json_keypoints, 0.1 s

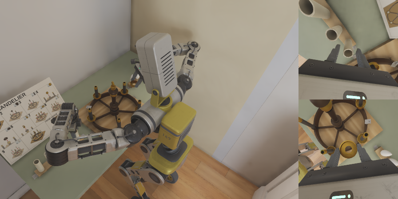R 336 -157 203, 22 42 -88, 89 -46 0, 53. L 394 291 89, 0 0 -100, 64 -77 0, 50. Base. Camera -284 627 1147, 36 -57 -74, -79 -61 8
{"right": {"points": [310.0, -207.0, 308.7, 303.8, -140.2, 202.7, 368.5, -173.5, 203.0]}, "left": {"points": [394.2, 290.1, 209.1, 417.0, 263.8, 89.0, 371.9, 317.5, 89.1]}, "base": [0.0, 0.0, 0.000]}

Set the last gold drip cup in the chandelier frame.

{"right": {"points": [297.7, -160.9, 319.9, 290.6, -95.5, 214.8, 348.7, -119.2, 214.8]}, "left": {"points": [394.1, 290.3, 209.0, 417.0, 263.9, 89.0, 371.9, 317.6, 89.1]}, "base": [0.1, 0.0, 0.000]}
